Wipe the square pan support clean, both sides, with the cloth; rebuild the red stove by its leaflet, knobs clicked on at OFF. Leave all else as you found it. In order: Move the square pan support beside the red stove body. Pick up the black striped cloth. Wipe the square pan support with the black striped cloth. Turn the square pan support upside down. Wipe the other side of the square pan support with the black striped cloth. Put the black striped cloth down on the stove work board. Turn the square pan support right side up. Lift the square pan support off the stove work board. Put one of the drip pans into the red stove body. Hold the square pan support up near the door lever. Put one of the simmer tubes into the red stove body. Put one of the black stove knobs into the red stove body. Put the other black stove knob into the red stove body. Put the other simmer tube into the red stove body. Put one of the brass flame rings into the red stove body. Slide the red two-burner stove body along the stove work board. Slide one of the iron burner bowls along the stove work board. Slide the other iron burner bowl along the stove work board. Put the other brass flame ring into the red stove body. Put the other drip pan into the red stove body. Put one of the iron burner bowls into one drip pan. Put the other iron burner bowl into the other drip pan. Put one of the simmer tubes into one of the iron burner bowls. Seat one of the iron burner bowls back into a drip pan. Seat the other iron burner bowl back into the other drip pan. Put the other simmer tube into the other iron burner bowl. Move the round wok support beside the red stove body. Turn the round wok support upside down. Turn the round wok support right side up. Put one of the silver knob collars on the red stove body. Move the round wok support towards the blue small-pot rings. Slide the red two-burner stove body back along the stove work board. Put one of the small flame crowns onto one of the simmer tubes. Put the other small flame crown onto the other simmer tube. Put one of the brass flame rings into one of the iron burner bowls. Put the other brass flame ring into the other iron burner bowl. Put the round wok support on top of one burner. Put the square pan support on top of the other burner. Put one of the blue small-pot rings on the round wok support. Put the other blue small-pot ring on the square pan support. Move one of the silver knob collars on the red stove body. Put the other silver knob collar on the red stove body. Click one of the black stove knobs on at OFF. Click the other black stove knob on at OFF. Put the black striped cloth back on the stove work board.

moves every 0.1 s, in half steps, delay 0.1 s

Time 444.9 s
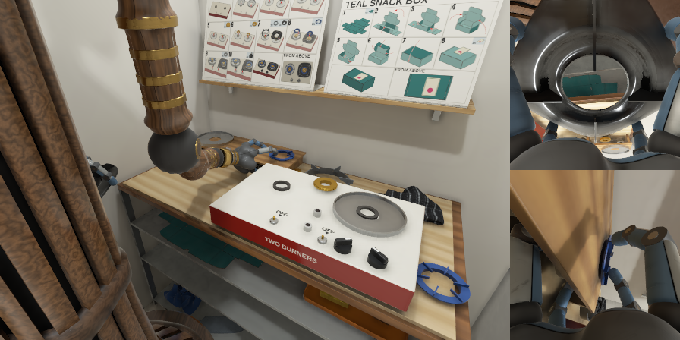C528 R511626507575529559560432457088t500443679i550500678m500551678r443502679e456556374 L359606413512598513401512495195t500626667i627500667m500373667r373500667e321526305

R499496498m500502501r504497500 Lt495458511
Rt500505499i499500500m500499500r506497499 Lt495458511
Rt500506499i496500499m500496499r510497498 Lt495458511
Rr512497498 Lt495458511
Ri498500499m500498499r508497498 Lt495458511
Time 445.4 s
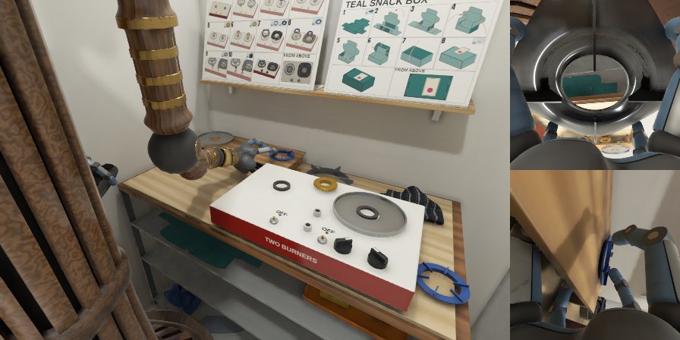C528 R511625508575529559560433457088t500443679i549500678m500550678r443502679e456556374 L359606413512598513401512495195t500626667i627500667m500373667r373500667e321526305

R500498496t500505499i501500500m500501500r506497499 Lt495458511
R497498495i502500501m500503501r504496499 Lt495458511
R495496494t500504499i503500501 Lt495458511
R491496491m500503501r504497500 Lt495458511
R487496488i502500500r504497499 Lt495458511
